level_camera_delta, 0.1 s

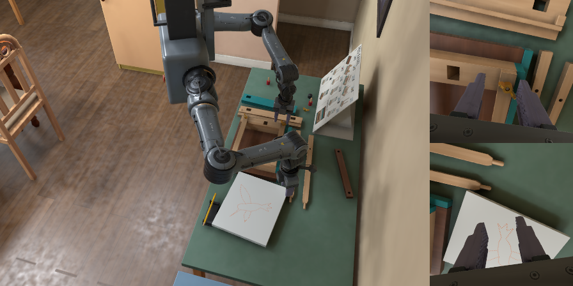R 262 1292 877, 5 100 4, 18 3 -98, 42. L 298 1348 1319, 0 100 0, 96 0 -29, 46. Base. Camera 1464, -2 75 66, 100 2 0

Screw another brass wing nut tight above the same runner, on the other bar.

R500500499 L506501491500500500500 B500500500
